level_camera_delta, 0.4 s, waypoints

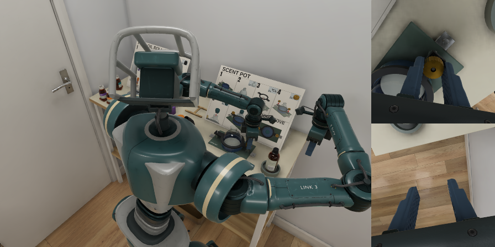R 461 683 658, 0 100 0, 60 0 80, 40. L 272 802 806, 1 100 -1, -14 -1 -99, 25. Base. Camera 855, -1 64 77, 100 2 0

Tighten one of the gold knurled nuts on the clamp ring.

R500500500500500500500 L500500500500500500491 B500500500
